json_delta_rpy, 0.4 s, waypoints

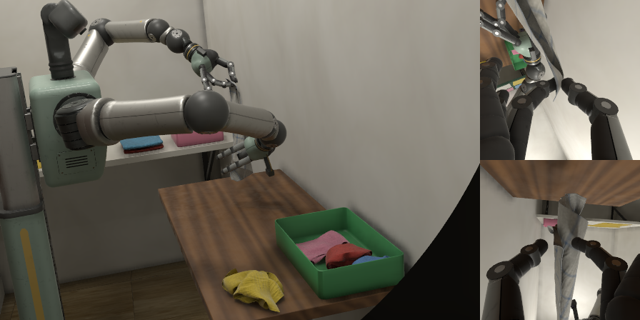R 565 -24 150, 1 88 -47, -99 -6 -13, 30, tips 0 -25 145, 23 103 129, 0 23 146, -23 102 130. L 540 50 369, 48 -70 -53, 84 19 50, 0, tips 0 10 146, 23 -78 145, 0 -5 149, -23 -78 145. Base. Camera -3 -1859 686, 27 92 -27, 95 -30 -9

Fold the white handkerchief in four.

{"right": {"position": {"x": 0.3, "y": 2.7, "z": 2.2}, "rotation": {"roll": 0.0, "pitch": 0.1, "yaw": -0.1}, "thumb": {"thumb_x": 0.0, "thumb_y": -0.1, "thumb_z": -0.1}, "index": {"index_x": 0.0, "index_y": 0.2, "index_z": -0.2}, "middle": {"middle_x": 0.0, "middle_y": -0.6, "middle_z": 0.0}, "ring": {"ring_x": 0.0, "ring_y": 0.4, "ring_z": 0.3}}, "left": {"position": {"x": -0.2, "y": -0.1, "z": 0.3}, "thumb": {"thumb_x": 0.0, "thumb_y": -10.6, "thumb_z": -4.5}, "index": {"index_x": 0.0, "index_y": -0.5, "index_z": -0.4}, "middle": {"middle_x": 0.0, "middle_y": 18.1, "middle_z": -8.5}, "ring": {"ring_x": 0.0, "ring_y": -0.4, "ring_z": 0.0}}, "base": {"forward": 0.1, "left": 0.1, "turn_left": 0.0}}
